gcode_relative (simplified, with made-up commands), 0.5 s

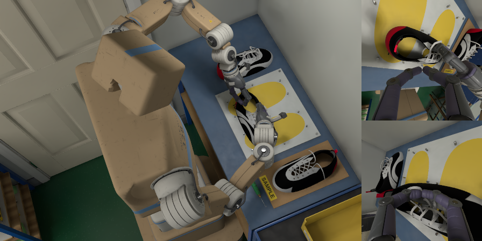R 451 61 74, 36 64 -68, 16 -76 -63, 0, tips 0 -7 131, 0 6 132. L 381 114 120, 10 -46 -88, 41 -79 46, 0, tips 0 10 144, 0 -7 143. Base. Camera 51 -580 1660, 5 43 -90, 92 -37 -12

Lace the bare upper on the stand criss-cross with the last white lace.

T1 G91 G1 X0.1 Y-0.3 Z0.0
T2 G91 G1 X23.2 Y-9.4 Z-19.6 A11.1 B-14.6 C-21.7 S13.8
T2 M100 (thumb) 0.0 6.2 3.1
T2 M100 (index) 0.0 -10.0 4.3
